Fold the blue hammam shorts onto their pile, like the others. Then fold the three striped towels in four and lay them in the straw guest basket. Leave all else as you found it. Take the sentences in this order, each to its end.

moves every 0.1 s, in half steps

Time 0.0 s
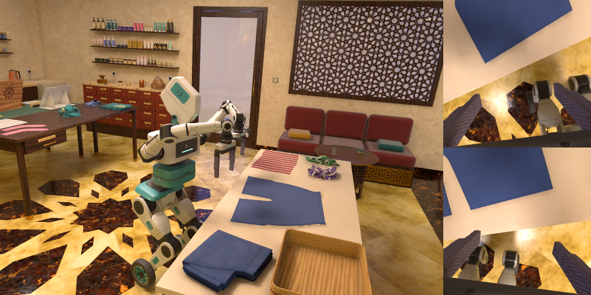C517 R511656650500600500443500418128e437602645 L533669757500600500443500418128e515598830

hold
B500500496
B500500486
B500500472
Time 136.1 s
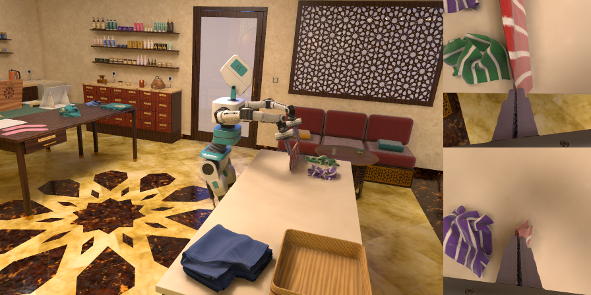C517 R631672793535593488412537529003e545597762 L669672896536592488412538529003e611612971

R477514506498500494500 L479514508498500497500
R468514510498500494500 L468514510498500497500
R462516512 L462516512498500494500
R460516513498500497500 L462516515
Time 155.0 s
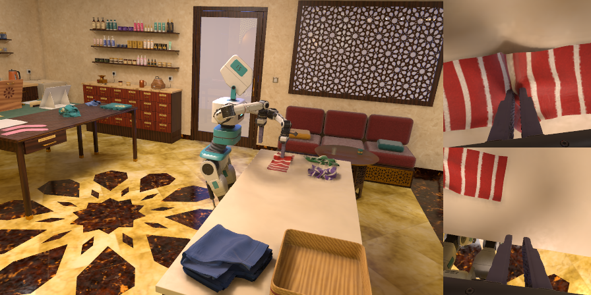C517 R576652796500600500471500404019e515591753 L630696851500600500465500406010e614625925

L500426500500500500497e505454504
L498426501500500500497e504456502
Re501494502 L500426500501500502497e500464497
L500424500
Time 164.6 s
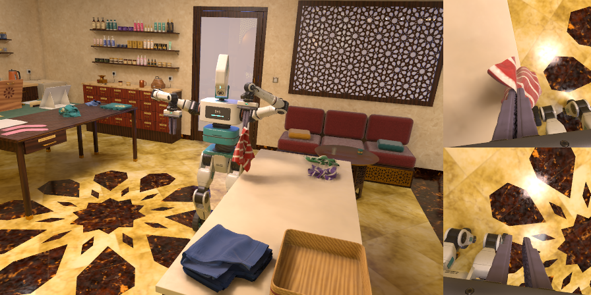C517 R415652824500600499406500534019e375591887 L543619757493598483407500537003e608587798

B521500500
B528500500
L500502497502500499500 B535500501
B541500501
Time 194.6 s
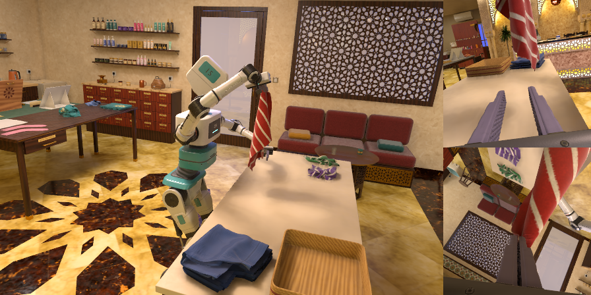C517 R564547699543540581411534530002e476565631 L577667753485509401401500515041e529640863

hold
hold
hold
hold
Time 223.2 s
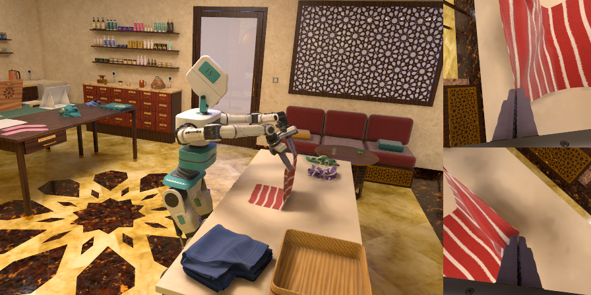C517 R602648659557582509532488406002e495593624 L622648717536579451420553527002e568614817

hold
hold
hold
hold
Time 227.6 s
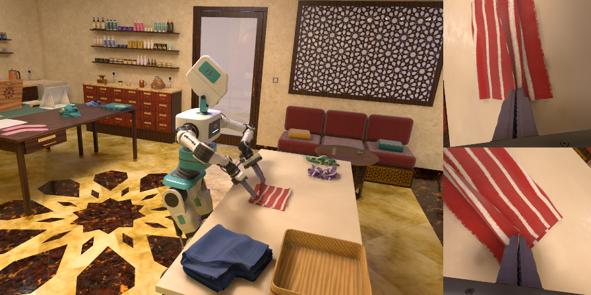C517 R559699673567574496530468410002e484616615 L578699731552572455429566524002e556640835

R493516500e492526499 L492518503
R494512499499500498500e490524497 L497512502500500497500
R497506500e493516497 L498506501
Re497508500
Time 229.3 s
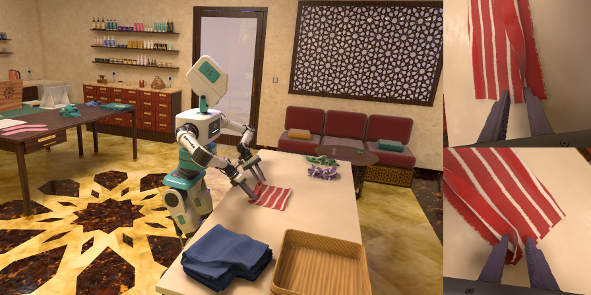C517 R558701673568573496530467411030e483620614 L577701731553572455430567524026e555642835

hold
hold
L499500498501500502500
R498500501501502502500 L497500500
L496500501502498503500
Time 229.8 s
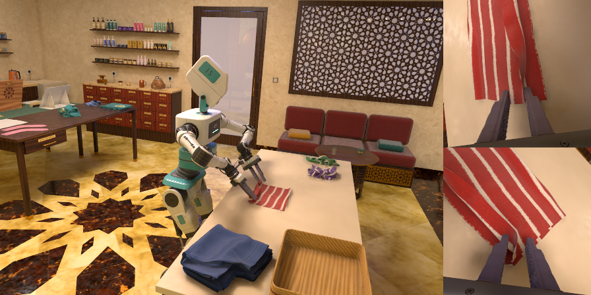C517 R558701673568574495530467410030e483620614 L577701731553572455429567524026e556642834

R498500504502502503500 L491502501503498505500
R496502505503504505500 L487502499505498507500
R495502506505504507500 L484502499506498508500e513490484
R492502506505506507500 L483500500508498511500e515488480
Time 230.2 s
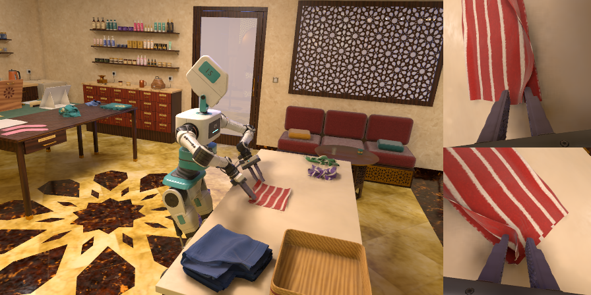C517 R557701674565576496528471409030e484620615 L574701731550576459426562525026e557641832

R490500507506506508500 L482502503509496513500
R489500508507508510500 L478502503509496513500
R487500509507508510500 L475502506510496515500
R484502509508508511500 L473502507510498517500
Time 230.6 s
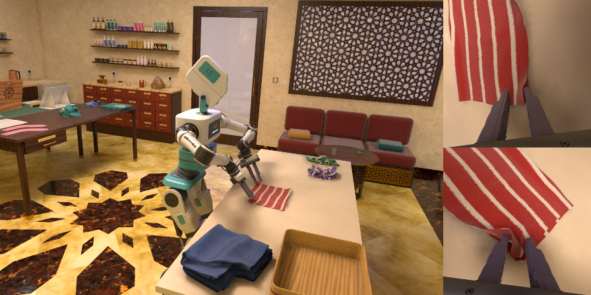C517 R554701676560580496525477406030e485619615 L570702732543584466419552527026e560640828

R484502509508508511500 L471500508510498517500
R484502509508508511500 L470500509508498519500
R483502507508508511500 L468502510505500518500
R480500507506506513500 L473500510505500518500
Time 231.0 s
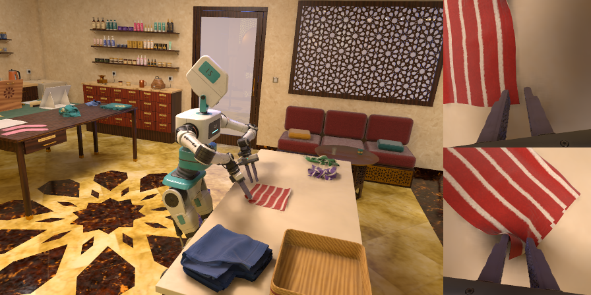C517 R551702678552585498521485403030e486618615 L563702734531591471413539529026e561638826

R479500508505502514500 L474496508507500520500
R476502507504500517500 L477480506507500520500
R476502507504500517500 L482464505505500518500
R476500507505500514500 L486454505505498518500
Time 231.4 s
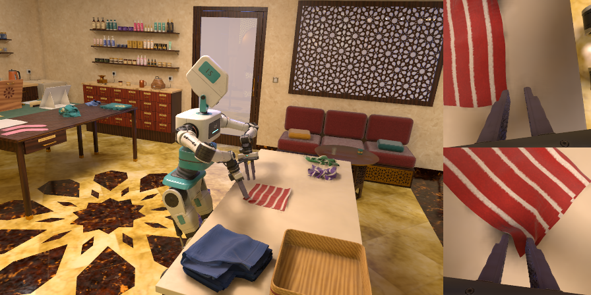C517 R546702679542591500521491403030e486615615 L558698736518595476408525530026e562635826

R476498507505500514500 L491454504505496518500
R480496507504500517500 L494462502505492511500
R482490505504500517500 L497470502505486507500
R485476506506500515500 L500474503505482507500e509480489
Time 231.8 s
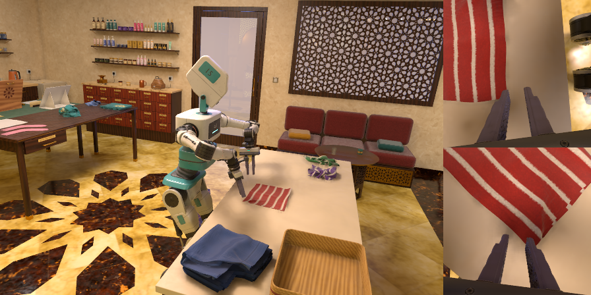C517 R541701681532595504522497402030e486613615 L557689736511597480404516525026e564631823

R486462505506500515500 L500476503505480507500
R490458502503502515500 L502476503505480504500
R491460501502502513500 L502478503505482504500
R494464499501506512500 L501478504505482504500
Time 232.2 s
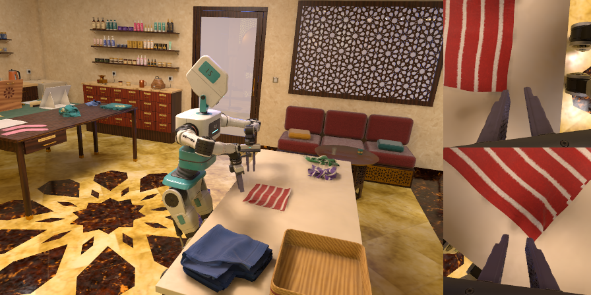C517 R539692682522597507521502402030e485607615 L557684737509598485401511511026e566627820

R498468497500512510500 L500480503505482504500
R497472495499514508500 L501482502503482505500
R497472492499514508500e503478505 L502482503505480507500
R498474490499514508500e505480507 L502482503505480507500
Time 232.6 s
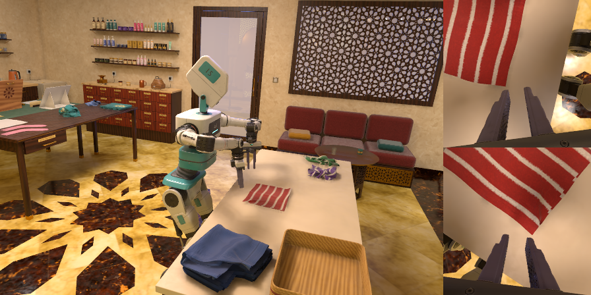C517 R538686681516599505513503401030e486603616 L557680738508599489400508499026e567625817

R496476488499514508500e501482504 L502484503505482504500
R495476486499514508500 L503488505505482504500
R497476485499514508500 L503488505503482505500
R497478485499512508500 L503488505503482505500
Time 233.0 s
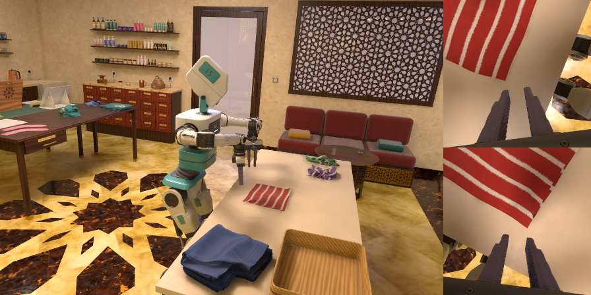C517 R537680678510600502500502400030e486600617 L558676739505600494401504483026e567623816

R498480484499512508500 L503492505505482504500
R498482484499512508500 L504494502505484504500
R498486484499510508500 L504494502503486505500
R500490486499510506500 L505496504503486505500
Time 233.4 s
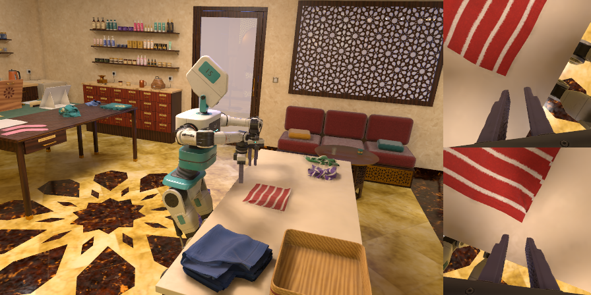C517 R537676675504600501492502400030e486598617 L558675739503600498404502473026e568622814

R501492487498508504500 L505498504502488503500
R499494488498506504500 L501500502501492502500
R499496491500506503500 L501500502501494502500
R501496494500504503500 L501500502503496500500
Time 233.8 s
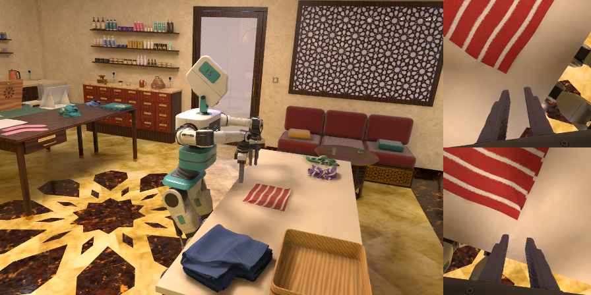C517 R536675672501600500487500401030e485598617 L559674740500600499406500465026e568622814

R502498496
L500500500500498500500
hold
L500500500
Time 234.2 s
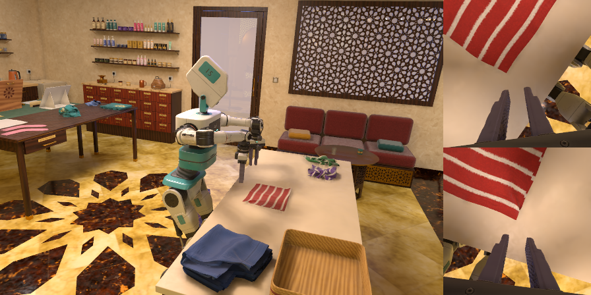C517 R537674671500600500486500401030e485598617 L559674740500600500407500463026e568622813

hold
R500500500500500500540 L500500500500500500540
R502500499500500500540 L502500499500500500540
R506500498500502500540 L502500496500498500540
R514500495499502498540 L500502490500496500540
R521500492499502498540 L501502484499496498540
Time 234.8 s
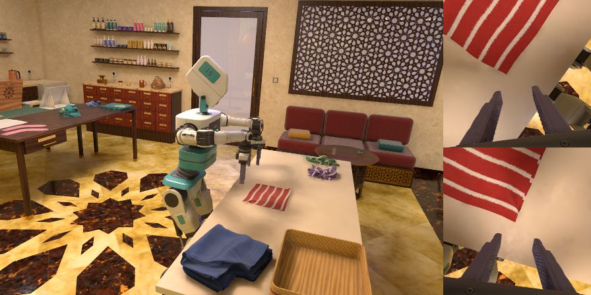C517 R538675671500600500485500401055e486598617 L560674739500600500408500462054e568622812

R529500492500502497531 L503500480499494498533
R536500492499502496500 L503500476499490498500
R544502489499502496500 L502502472498488497500
R550502487499504496500 L504504468496488498500
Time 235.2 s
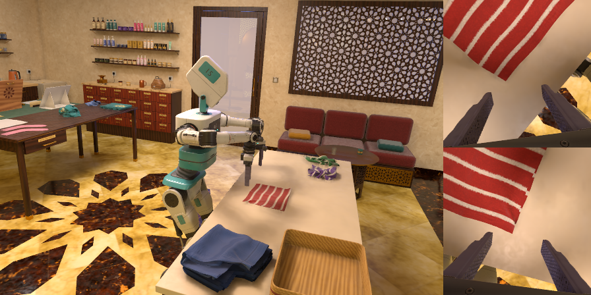C517 R547675668503600499483500402086e489598619 L560675733502600499411501455087e569622808

R554504486498504494500e522496514 L505504462496486498500
R560504487498504494500 L506504459497484495500
R562504488498504494500 L506504459497484495500
R561506489500504493500 L504506460495484496500
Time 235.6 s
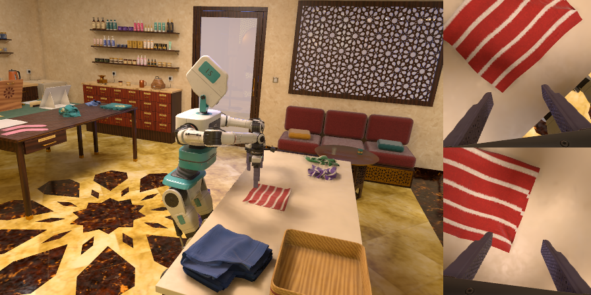C517 R560676665506600498479499402086e495598622 L561676724505600496417502444087e569622801

R557506491500504493500 L505508462495484496500
R556506492498506494500 L506510464495484496500
R554506494497506492500 L505510465495484496500
R551508496499504491500 L503510466497484495500
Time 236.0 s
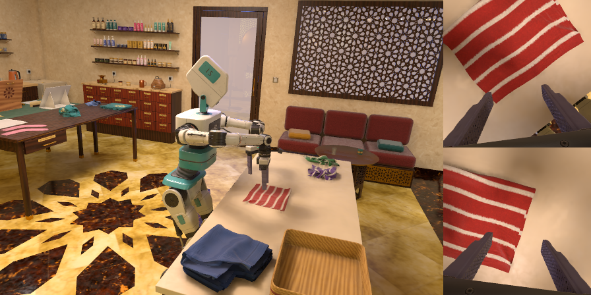C517 R570677664510599497476499403086e500600626 L562678717508600494423502436087e569624794

R549508497500504493500 L504508468497482495500
R548508498498504494500 L504510468495482496500
R544508500498504494500 L506512471495484496500
R542508504498506494500 L503512473498484497500e498498480
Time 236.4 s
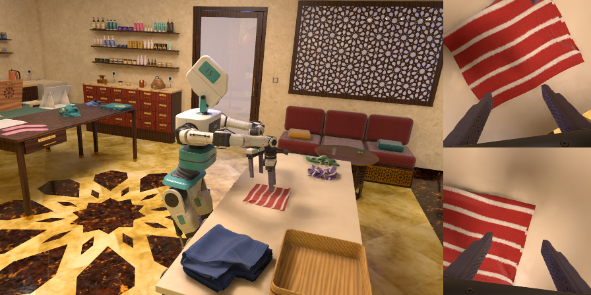C517 R582679663515599496473500404086e506602630 L563680710512599493434503425087e568625788

R542510512498506494500 L502512474498484497500
R541512520499504496500 L504512478495484496500
R545512532500504497500 L505514479495484496500
R550514543500504497500e542506553 L503512480495484496500
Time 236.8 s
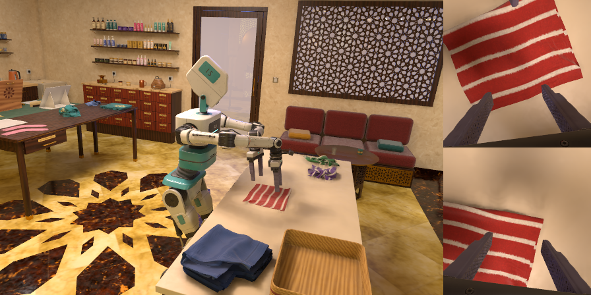C517 R592681669517598495469500405086e513604637 L564683705516598492444502417087e567625784

R551516552499504498500 L503514483497484495500
R549516556498504497500 L502514486497482495500
R544518555 L502514489495482496500
R539520548499504496500 L501514492495484496500
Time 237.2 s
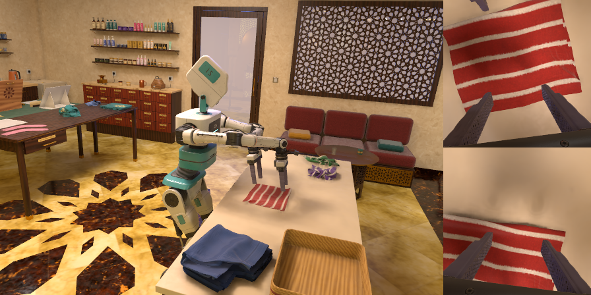C517 R602686680518598493467500406086e522607651 L564686702520598491455501411087e566627781

R531520537 L503514493498484497500
R521518527500504497500 L502514496498484497500
R510520515 L500516497498490497500
R505520507 L500518500497496500500
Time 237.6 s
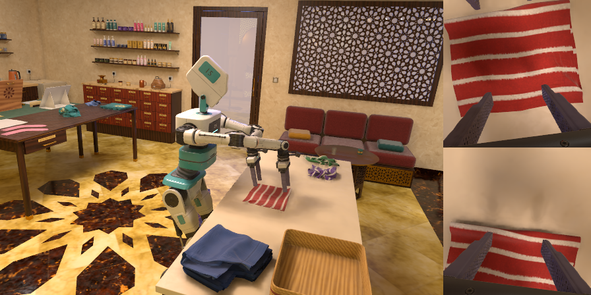C517 R606690685519598493464500407086e525611659 L564690701523597491464500407087e566629780

R502520499 L500518500
R500522500 L500520500
R500522500 L500522500
R500524500 L500524500
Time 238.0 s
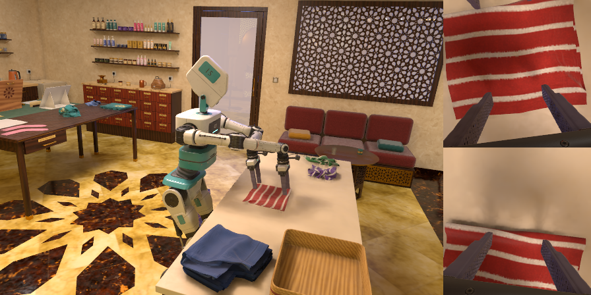C517 R606695685519598493464500407086e526613660 L564694701522597491464500407087e565632781

R500524500 L500524500
R500524500 L500524500
R500520500 L501524502
R500520500 L501522502
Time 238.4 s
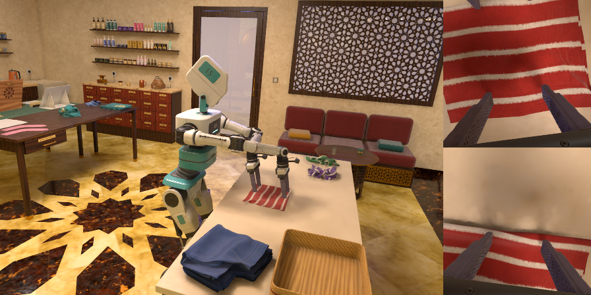C517 R606700685519598493464500407086e526616660 L565699701522597491464500407087e565635781

R500518500 L500518500
R500516500 L500514497
R500512500 L500512500
R500508500 L500510500
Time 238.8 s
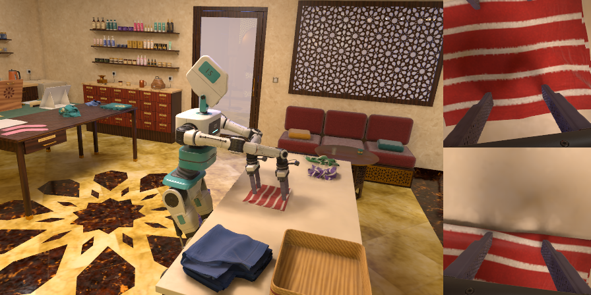C517 R606703685519598493464500407086e526618661 L565703701522597491464500407087e564636781

R500506500 L500506500
R500504500 L500504500
hold
hold
hold
